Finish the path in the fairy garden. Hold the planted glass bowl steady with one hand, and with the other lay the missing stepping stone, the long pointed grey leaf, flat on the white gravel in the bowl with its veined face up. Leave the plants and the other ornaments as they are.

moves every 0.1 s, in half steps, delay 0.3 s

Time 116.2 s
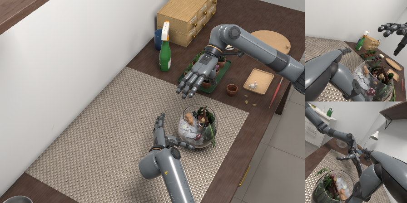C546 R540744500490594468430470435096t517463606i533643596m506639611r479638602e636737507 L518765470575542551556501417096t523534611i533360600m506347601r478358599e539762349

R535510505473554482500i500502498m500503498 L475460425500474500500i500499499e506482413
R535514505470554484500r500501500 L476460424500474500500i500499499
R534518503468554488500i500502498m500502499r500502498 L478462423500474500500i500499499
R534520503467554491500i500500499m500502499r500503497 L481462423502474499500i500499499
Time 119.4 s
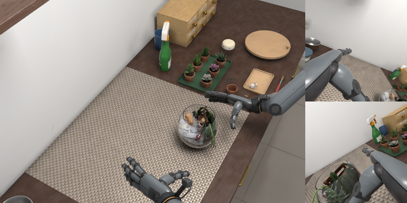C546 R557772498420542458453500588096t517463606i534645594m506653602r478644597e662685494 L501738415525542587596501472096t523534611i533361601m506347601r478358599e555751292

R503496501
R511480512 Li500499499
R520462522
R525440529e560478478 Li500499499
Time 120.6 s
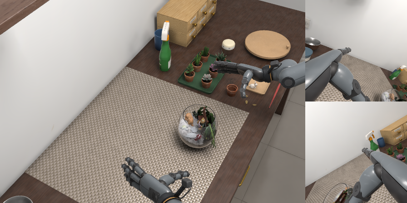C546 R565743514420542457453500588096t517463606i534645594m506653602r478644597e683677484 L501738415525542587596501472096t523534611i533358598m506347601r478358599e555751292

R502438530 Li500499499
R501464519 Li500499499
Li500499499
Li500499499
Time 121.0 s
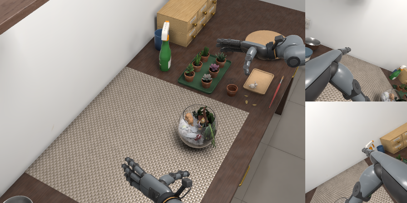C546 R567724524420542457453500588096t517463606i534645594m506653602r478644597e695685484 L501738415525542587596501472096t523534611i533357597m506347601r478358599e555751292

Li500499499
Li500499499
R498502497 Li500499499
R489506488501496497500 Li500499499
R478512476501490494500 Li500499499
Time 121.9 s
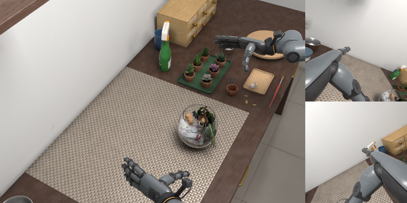C546 R565723522422544455450501587096t517463606i534645594m506653602r478644597e694686485 L501738415525542587596501472096t523534611i534355594m506347601r478358599e555751292

R463520443498480494500 Li500499498
R471512452498484497500 Li500499498
R482504467498490501500e492556530 Li500499498
R490494482498494504500e503568525 Li500499498
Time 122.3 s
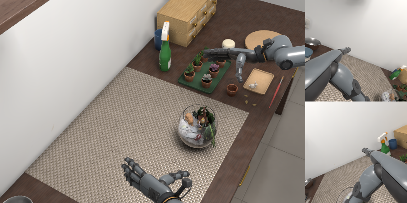C546 R556729510433548444438505578096t517463606i534645594m506653602r478644597e690692493 L501738415525542587596501472096t523534611i533357596m506347601r478358599e555751292

R503488505499502506500e514574520 Li500499498
R520480532500512507500e524574510 Li500499498
R530476547500516507500 Li500499498
R536474555501518509500 Li500499498
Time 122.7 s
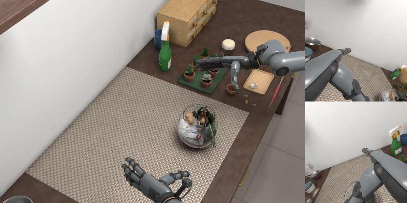C546 R552731501439548437431507572096t517463606i534645594m506653602r478644597e688705500 L501738415525542587596501472096t523534611i533359599m506347601r478358599e555751292

R541478562502522506500e534554489 Li500499498
R544482560501522504500e533536484 Li500499499
R542484554501520504500e529528485
R534488542502514503500e521522488
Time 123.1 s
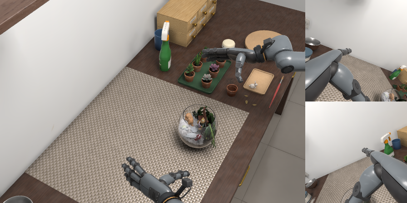C546 R558725513428544446441502581096t517463606i534645594m506653602r478644597e696723500 L501738415525542587596501472096t523534611i533361601m506347601r478358599e555751292

R523492526501510502500e513510494
R510498510 Li500499499
hold
Li500499499
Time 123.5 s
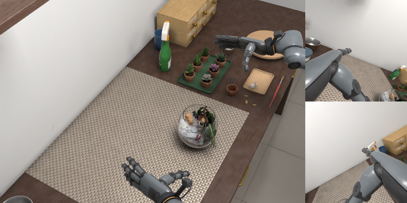C546 R566722523421542456452500587096t517463606i534645594m506653602r478644597e700728498 L501738415525542587596501472096t523534611i533360600m506347601r478358599e555751292

Li500499499
Li500499499
R500514490 Li500499499
R500536478 Li500499499
R498560465 Li500499499
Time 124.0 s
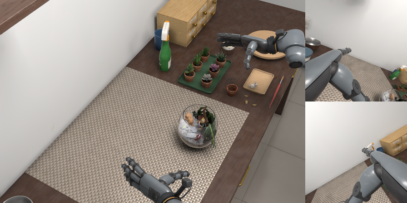C546 R567722524420542458453500589096t517463606i534645594m506653602r478644597e701728497 L501738415525542587596501472096t523534611i533359599m506347601r478358599e555751292

R497578453 Li500499499
R496588449 Li500499499
R494592446 Li500499499
R488588448 Li500499499
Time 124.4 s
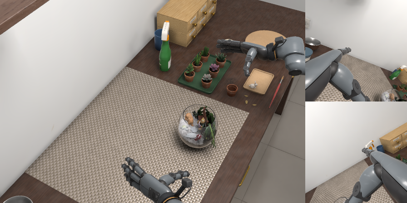C546 R567729520420542458454500589096t517463606i534645594m506653602r478644597e702732496 L501738415525542587596501472096t523534611i533358598m506347601r478358599e555751292

R485590450 Li500499499
R479588452 Li500499499
R472590453502500499500 Li500499499
R470578460 Li500499499
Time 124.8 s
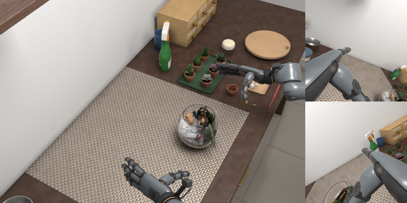C546 R565749509420542458454500589096t517463606i534645594m506653602r478644597e703746492 L501738415525542587596501472096t523534611i533357597m506347601r478358599e555751292

R471558472 Li500499499
R481534484 Li500499499
R494512495 Li500499499
Li500499499
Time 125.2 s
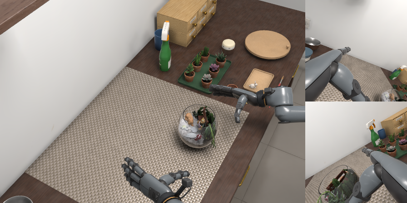C546 R560767499420543458454500589096t517463606i534645594m506653602r478644597e698765487 L501738415525542587596501472096t523534611i533356595m506347601r478358599e555751292

R500500500 Li500499499
Li500499498
hold
hold
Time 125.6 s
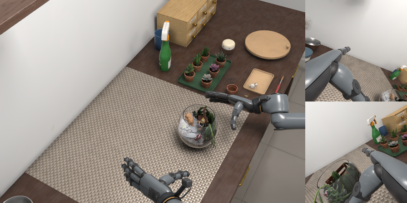C546 R557771497420543458453500589096t517463606i534645594m506653602r478644597e695769485 L501738415525542587596501472096t523534611i534355594m506347601r478358599e555751292

Li500499498
Li500499498
Li500499498
Li500499498
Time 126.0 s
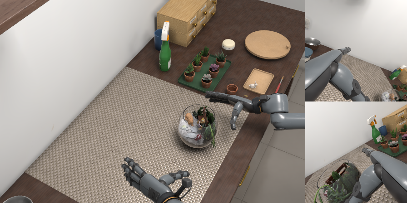C546 R557771497420543458453500589096t517463606i534645594m506653602r478644597e695769485 L501738415525542587596501472096t523534611i533356596m506347601r478358599e555751292

Li500499498
Li500499498
R489504495 Li500499498
R478512489 Li500499498
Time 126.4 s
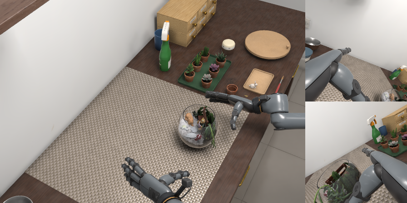C546 R557771497420543458453500589096t517463606i534645594m506653602r478644597e695769485 L501738415525542587596501472096t523534611i533358598m506347601r478358599e555751292

R470516484e470522499 Li500499498
R468516486 Li500499498
R470516484 Li500499498
R469516483 Li500499499
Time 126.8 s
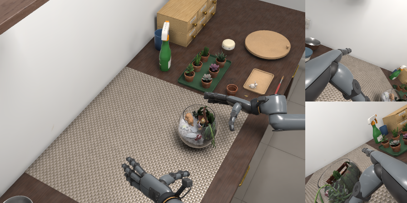C546 R555772496420543458453500588096t517463606i534645594m506653602r478644597e693771485 L501738415525542587596501472096t523534611i533360600m506347601r478358599e555751292

R474512487
R481510494
R485508496
R488506496
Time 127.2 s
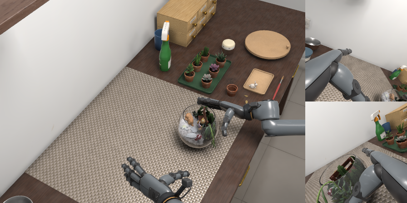C546 R548776492420543458453500588096t517463606i534645594m506653602r478644597e686777484 L501738415525542587596501472096t523534611i533362602m506347601r478358599e555751292

R488506496 Li500499499
R488506496
R489506498
R493504500500500500500 Li500499499
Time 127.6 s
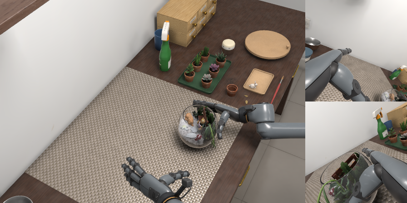C546 R544778491420543458453500588096t517463606i534645594m506653602r478644597e682779483 L501738415525542587596501472096t523534611i533361601m506347601r478358599e555751292

R496504501 Li500499499
hold
Li500499499
Li500499499
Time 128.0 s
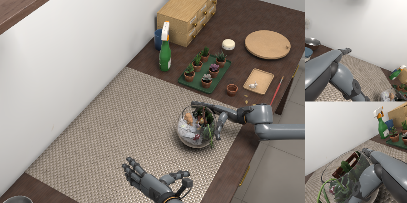C546 R543778490420543458453500588096t518463606i534645594m506653602r478644597e680780483 L501738415525542587596501472096t523534611i533360600m506347601r478358599e555751292

Rt499502502i499496505m500495505r501495505
Ri500498503 Li500499499
Ri499496505m500495505r501495505 Li500499499
Rt500503503i499496505m500495505r501495505
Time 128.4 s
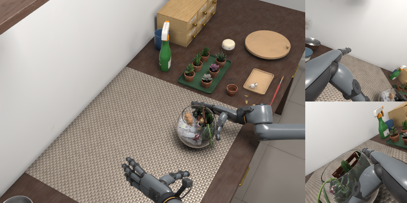C546 R543778490420543458453500588096t518463606i534645594m506653602r478644597e680780483 L501738415525542587596501472096t523534611i533359599m506347601r478358599e555751292

Rt500507506m500495505r501495504 Li500499499
Rt500508506i500497503m500495504r501495504 Li500499499
Ri500497503m500495504r501495504
Rm500494504r501495504 Li500499499
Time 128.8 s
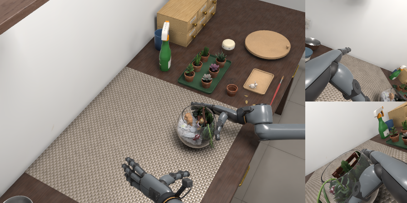C546 R543778490420543458453500588096t518464608i533642598m506646609r479637604e680780483 L501738415525542587596501472096t523534611i533358597m506347601r478358599e555751292

Rm500494504r501495504 Li500499499
Rm500494504r501495504
Rm500494504r501494504 Li500499499
Li500499499
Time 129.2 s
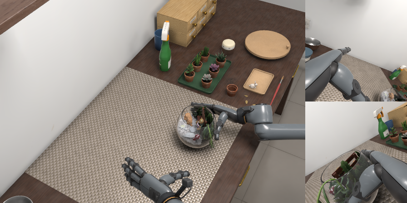C546 R543778490420543458453499588096t518466610i533641599m506640613r480631609e680780483 L501738415525542587596501472096t523534611i533357596m506347601r478358599e555751292

hold
Ri500496504m500495503r501494503 Li500499499
Li500499499
hold
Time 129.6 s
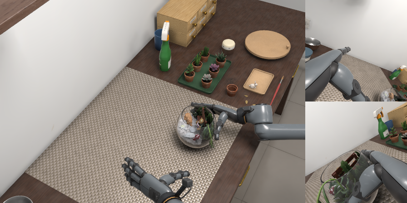C546 R543778491420543458454499589096t518466610i533640600m506635617r480625613e680780483 L501738415525542587596501472096t523534611i534356595m506347601r478358599e555751292

Ri500498502r500496502 Li500499498
Rt500505503i500499500
hold
Li500499498
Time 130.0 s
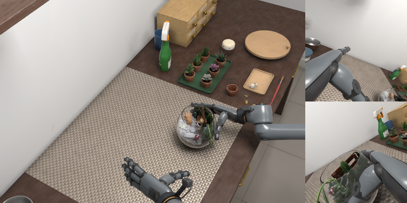C546 R543778491420543459454499589096t518466609i533639601m506634617r480623614e680780482 L501738415525542587596501472096t523534611i534355594m506347601r478358599e555751292

Li500499498
Li500499498
Li500499498
Li500499498
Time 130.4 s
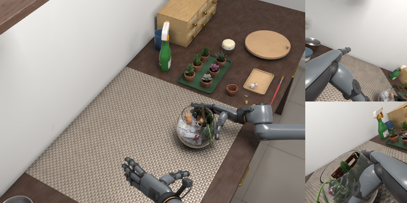C546 R543778491420543459454499589096t518465608i533639601m506634617r480623614e680780482 L501738415525542587596501472096t523534611i533357596m506347601r478358599e555751292

Li500499498
Li500499498
Li500499498
R495504496 Li500499498
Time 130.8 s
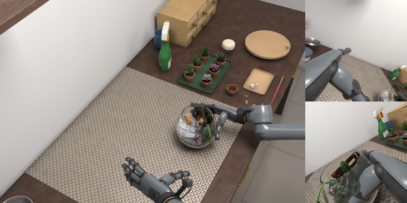C546 R543778491420543459454499589096t518465608i533639601m506634617r480623614e680780482 L501738415525542587596501472096t523534611i533359599m506347601r478358599e555751292

R489504498 Li500499498
R482504498497496499500 Li500499499
R470504499
R457504501499496498500
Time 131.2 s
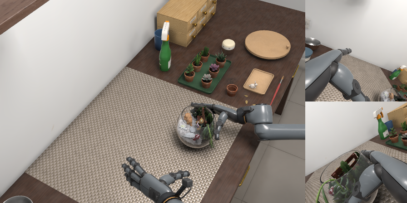C546 R543778491420543459454499589096t518465608i533639601m506633617r480623614e680780482 L501738415525542587596501472096t523534611i533360601m506347601r478358599e555751292

R442504501499494498500
R432504501499492498500e438492523 Li500499499
R424504499499492498500i500498502e431490523
R424504499500492500500e427490517 Li500499499
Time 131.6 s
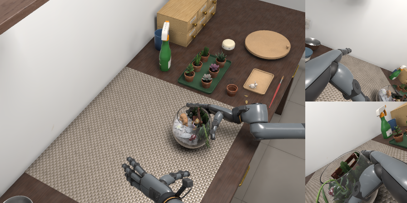C546 R536778491421542456451499587096t518465608i533638602m506633618r480623614e672780485 L501738415525542587596501472096t523534611i533360600m506347601r478358599e555751292

R423504498500492500500e428490511 Li500499499
R420502497499492498500e424488509 Li500499499
R419502495499494498500e423486505 Li500499499
R419504493500494500500t499506504e425482501 Li500499499
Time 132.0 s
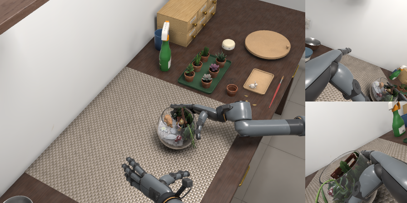C546 R523778491423542452447499584096t519465608i533637603m506632618r481622614e660779489 L501738415525542587596501472096t523534611i533359599m506347601r478358599e555751292

R421504491500492500500 Li500499499
R423504490500492500500 Li500499499
R423504490500494500500 Li500499499
R424504489500494500500 Li500499499
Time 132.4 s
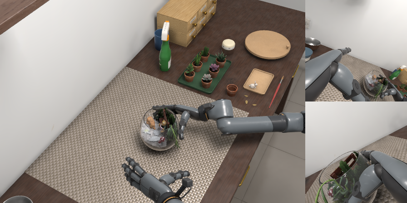C546 R506778490426542447442500581096t519465608i533637604m506632618r481621615e644775490 L501738415525542587596501472096t523534611i533358598m506347601r478358599e555751292

R426502488500494500500 Li500499499
R432502486500494500500 Li500499499
R443502488500496500500 Li500499499
R457504491502496499500 Li500499499
